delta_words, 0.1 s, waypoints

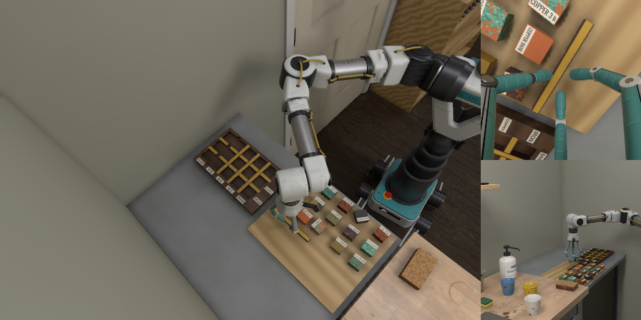R 44 1093 375, 0 100 0, -73 0 -69, 28, tips 0 -20 199, 18 10 199, -18 10 199. Base. Camera 1145, -10 87 49, 99 11 0

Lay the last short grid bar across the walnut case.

R down 22 tipaway 0 open 2t500499500i501500500m499501500 B500500500
